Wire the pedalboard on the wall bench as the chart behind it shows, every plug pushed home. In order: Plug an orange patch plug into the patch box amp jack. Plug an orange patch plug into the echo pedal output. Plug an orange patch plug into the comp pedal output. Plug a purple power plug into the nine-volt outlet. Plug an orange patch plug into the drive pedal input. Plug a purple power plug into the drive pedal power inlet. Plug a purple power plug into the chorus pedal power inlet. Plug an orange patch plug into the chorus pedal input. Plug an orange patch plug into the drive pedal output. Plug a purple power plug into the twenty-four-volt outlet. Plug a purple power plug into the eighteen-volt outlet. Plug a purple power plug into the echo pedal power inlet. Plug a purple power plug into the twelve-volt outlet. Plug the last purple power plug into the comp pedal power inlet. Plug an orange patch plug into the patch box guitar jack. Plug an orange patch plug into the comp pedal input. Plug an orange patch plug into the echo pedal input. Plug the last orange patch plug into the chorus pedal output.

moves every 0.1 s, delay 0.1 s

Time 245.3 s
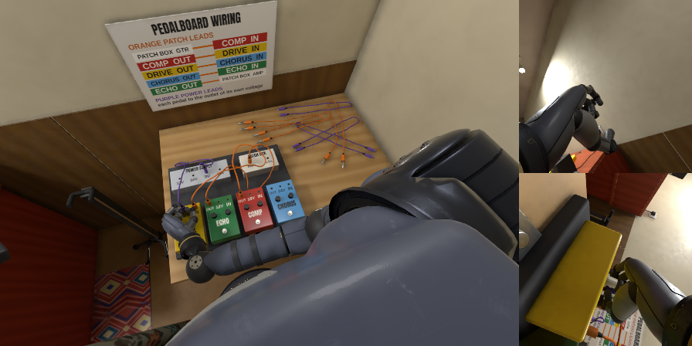C560 R442672310505535594400499506000t513538605i518557609m506545562r490543555l478542550e538633283 L373580283449551570530586459033t516486610i515420610m506457574r490460566l479461560e408615168 E465560

hold
R505507501
R504506499
R503506497
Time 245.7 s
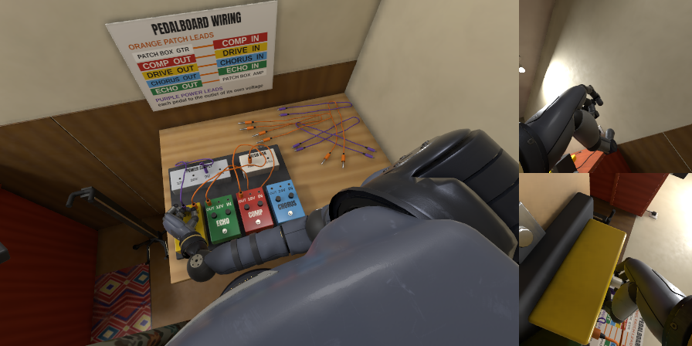C560 R442673310505535594400499506000t514538605i518557609m506545562r490543555l478542550e538633284 L373580282449551570530586459033t516486610i515420610m506457574r490460566l479461560e408615168 E465560

hold
hold
hold
R504506497
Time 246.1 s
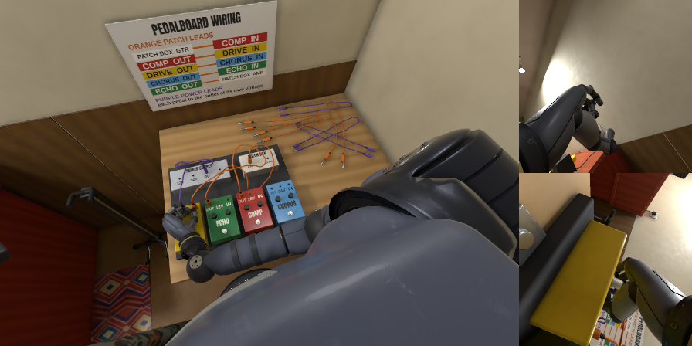C561 R442673310505535594400499506000t514538605i518557609m506545562r490543555l478542550e538633283 L373580282449551570530586459033t516486610i515420610m506457574r490460566l479461560e408615167 E465560

R505506496
R505506495
R504506494t505518489
hold
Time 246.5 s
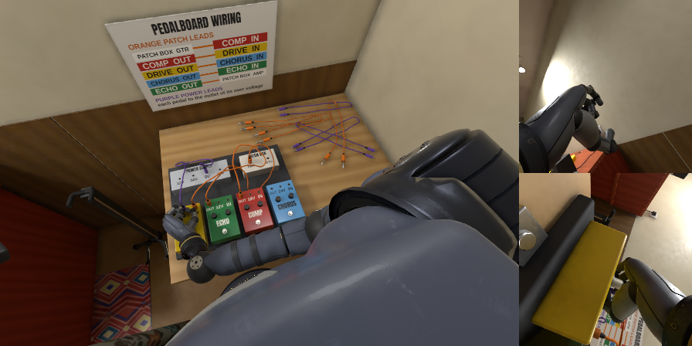C561 R442673309505534594400499506000t514538605i518557609m506545562r490543555l478542550e538633283 L373580282449551570530586459033t516486610i515420610m506457574r490460566l479461560e408615167 E465560

R504505496
R504505498
R505505500
R505504502
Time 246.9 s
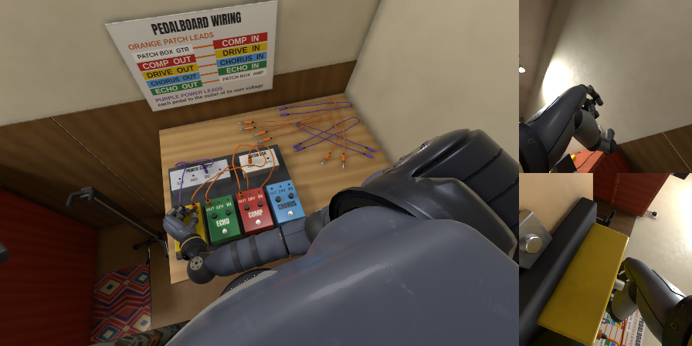C561 R442674309505535594400499506000t514539606i518558609m506545562r490543555l478542550e538633283 L373580282449551570530586459033t516486610i515420610m506457574r490460566l479461560e408615167 E465560

R505504504
hold
hold
R504504501
R504504499
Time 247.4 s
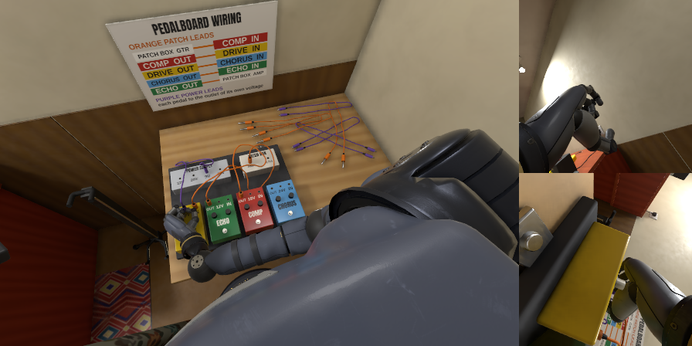C560 R442674310505535594400499506000t514538606i518557609m506545562r490543555l478542550e538633283 L373580283449551570530586459033t516486610i515420610m506457574r490460566l479461560e408615168 E465560

hold
R504504499
hold
hold
R504499499t502509495i502488493
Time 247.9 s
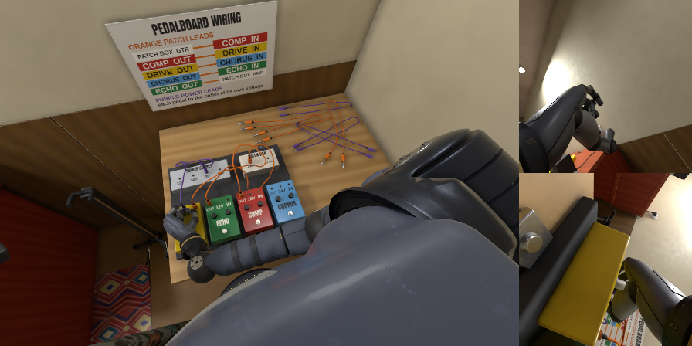C561 R442674309505535594400499506000t514538606i518557609m506545562r490543555l478542550e538633283 L373580282449551570530586459033t516486610i515420610m506457574r490460566l479461560e408615168 E465560

R504495499t499500500i500499500
Rt500498500i500501500
Rt499497500i500502500
R502498500t500495501i500503499
